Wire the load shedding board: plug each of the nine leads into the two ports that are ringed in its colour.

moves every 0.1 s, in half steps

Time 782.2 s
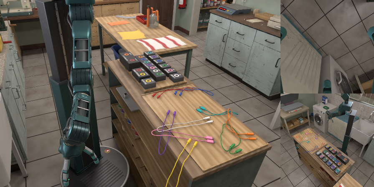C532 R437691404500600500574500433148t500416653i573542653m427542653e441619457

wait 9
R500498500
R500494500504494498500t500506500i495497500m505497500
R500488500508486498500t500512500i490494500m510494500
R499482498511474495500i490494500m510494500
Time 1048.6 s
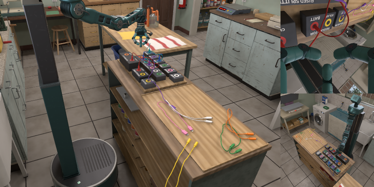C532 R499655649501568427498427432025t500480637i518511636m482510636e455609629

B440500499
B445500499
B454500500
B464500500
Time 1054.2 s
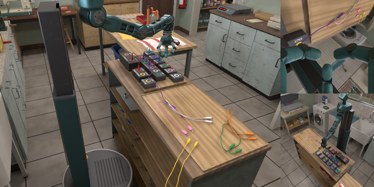C532 R543655606494568427492427432025t500480637i518510636m482510636e498609590

B505500539
R501500496 B503500530
B502500519
R501498498500502500500
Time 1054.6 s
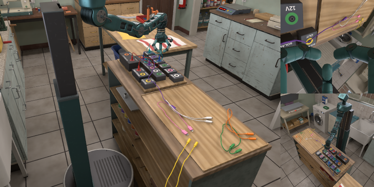C532 R537656617501568427498427432025t500480637i518510636m482510636e494609597

R501498496
hold
hold
hold
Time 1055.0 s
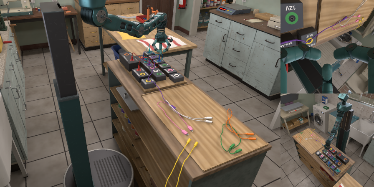C532 R538655617501568427498427432025t500480637i518510636m482510636e494609597

R499500502
hold
hold
hold
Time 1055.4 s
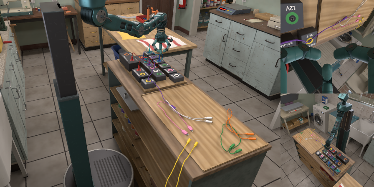C532 R537655617500568427498427432025t500480637i518510636m482510636e494609597

R505478491495514496500t500498500i501501500m499501500
R511462476490528492500
R528476444491538495500
R542504413494542500500
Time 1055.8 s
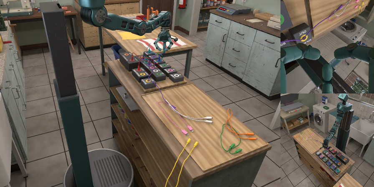C532 R541651609486564425481424439028t500478637i519511636m481511636e498605596

R550518399500540504500
R549522397508538507500
R546524398513534510500
R545524400520532510500
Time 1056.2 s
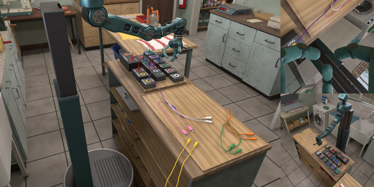C532 R551656586462567436469426441028t500478637i519511637m481511636e509607581

R545524401526530504500
R545524400532530500500
R544524397536530495500
R542522396540528485500
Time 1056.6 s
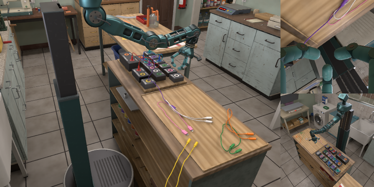C532 R560661565452581466453443433028t500478637i519511637m481511636e516613560

R541522400538524474500
R538522403537522465500
R534520408533520459500
R533520410529520453500
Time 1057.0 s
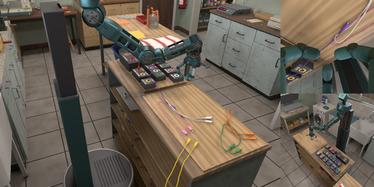C532 R569666545474597496430479431028t500478637i519511637m481511636e511626538

R532522412523524453500
R532524412520528454500
R533522414517530455500
R533522414515534456500
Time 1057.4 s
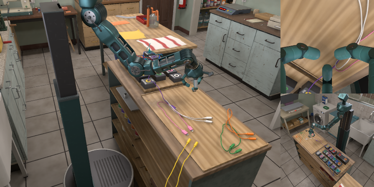C532 R578671526510599513416516448028t500478637i519511637m481511636e498638526

R535526410511538459500
R537526409509540465500
R539528406507538471500
R541528406503536475500
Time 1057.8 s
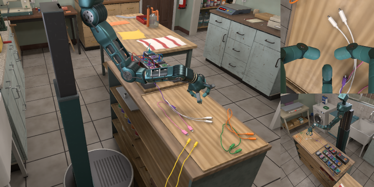C532 R587677505538592512412540475028t500478637i519511637m481511636e489643520

R535528426500530483500
R528524449499522491500
R516514474497512497500
hold
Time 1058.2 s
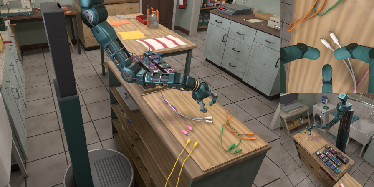C532 R592681495545589506412545488028t500478637i519511637m481511636e490641517

hold
hold
hold
hold
R500504500
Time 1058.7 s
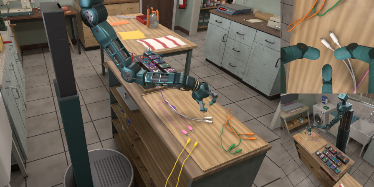C532 R592681496545589506412545487028t500478637i519511637m481511636e490642517

R500518500e501516498
R500534500e501534498
R500546500e500542500
R502550501e500540500
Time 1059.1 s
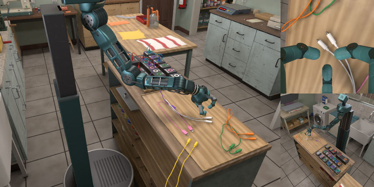C532 R592688495545589506412545487028t500478637i519511637m481511636e490647517

R502544501e500540500
R500534500e500540500
R500522500e501538498
hold
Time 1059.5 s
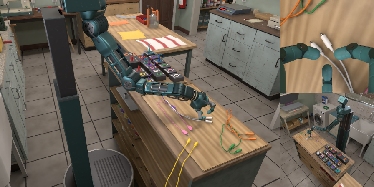C532 R592696496545589506412545487028t500478637i519511637m481511636e490656517

hold
hold
hold
hold
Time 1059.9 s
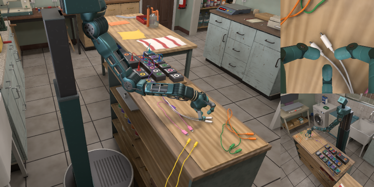C532 R592696496545589506412545487028t500478637i519511637m481511636e490656517

R516524502502498501500
R528544505
R525544503500498500500
R510536502
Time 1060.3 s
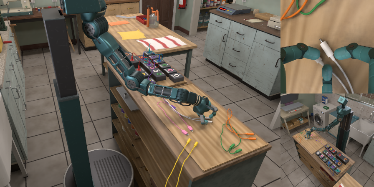C532 R596704496544589507412545486028t500478637i519511637m481511636e495653516

R502522501
R499510502
R499504502
R500504504
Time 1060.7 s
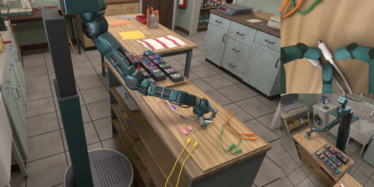C532 R596706496545589507412545486027t500478637i519511637m482511636e495652516

hold
R501504503m499501501
hold
Rt500506500i496498500m503498501
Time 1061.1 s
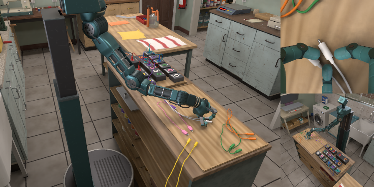C532 R596706497545589507412545486027t500478637i519511636m482510636e495652516

Rt500505500
Rt500505500i496498500m503498501
Rt500504500i496497500m504498500
Rt500504500i496498500m504498500
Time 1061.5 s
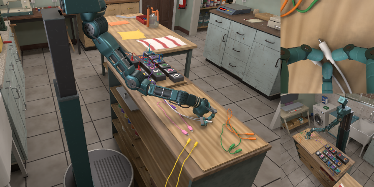C532 R596706497544589507412545486016t500484637i515508637m486508636e495652516

Rt500504500i496498500m504498500
Rt500499500i500500499m504498501
Ri500500499m504498500
Rm504498500
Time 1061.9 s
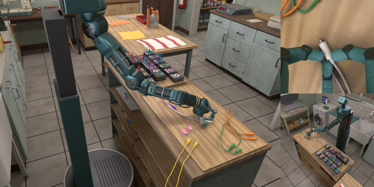C532 R597706497545589507412545486013t500484637i514508637m489506637e495652516

Rm505497500
R501502498t500502499i498499499m502499499
Rt500504498i495497497m503498497
R501500498t500505498i494496497m504498496
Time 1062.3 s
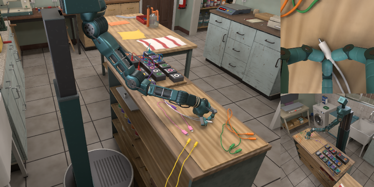C532 R597706497545589507412545486011t500485636i515508637m491505636e495652516

R501496498t500504498
R500492500
R500488500
R500482500i495497497m503498497
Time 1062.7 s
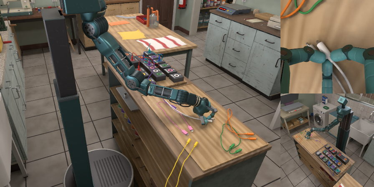C532 R596704497545589507412545486007t500488634i512507636m492505636e495653516

R500476500t500500501m503498498
R500470500
R499464502i498499499m502499499
R500470500
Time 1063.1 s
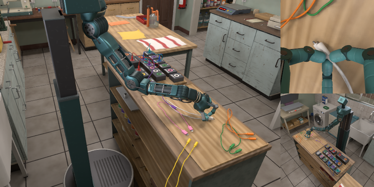C532 R596697497545589507412545486007t500488635i512507636m492505636e494653516

R500486500
Rt500501500i497498499m503498498
hold
hold
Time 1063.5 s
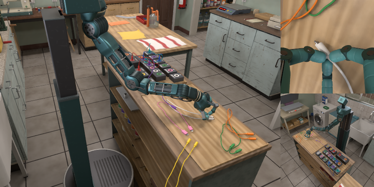C532 R596697497545589507412545486006t500488635i511507636m492505636e495653516

R495480518499490497500t500503498i494496496m507496495
R491460539494480498500t500506496i490494493m511494492
R484462569483466504500t500507495i488493491m512493490
R477472592473454509500
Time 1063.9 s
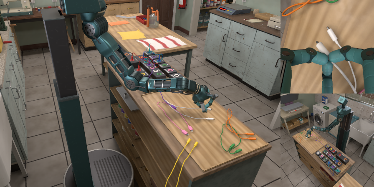C532 R594690507542590508416542465002t500492633i510506636m492504636e494655519

R477482598469450514500t500503499i490494493m511494492
R478486595466452515500t500504498i488493491m513493490
R481484587464454514500t500506497i487492490m514492488
R480486585464454516500t500505497i488493490m514492489
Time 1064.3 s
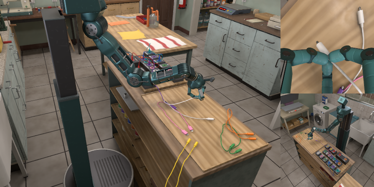C532 R589687527531595496432519429002t500493633i510506636m492504637e496655527

R482486581464456516500t500506496i486492489m515491487
R482486581462456515500t500505497i488493491m513492489
R482488581460456515500
R482488581460458515500
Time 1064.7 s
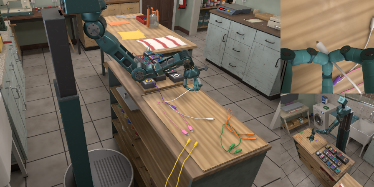C532 R584684545525594477459488409002t500493634i510506636m492504637e501652538

R480488585459458512500
R477488588458458509500
R475486591458458508500
R475486593457458505500
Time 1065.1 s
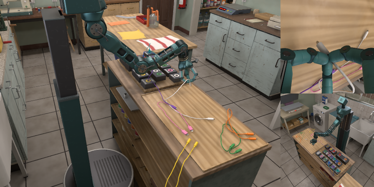C532 R580681563530585456490457410002t500493634i510506636m492504637e502649553

R474486595458458503500
R473486597459456501500
R472486599461454500500
R472486599464452499500
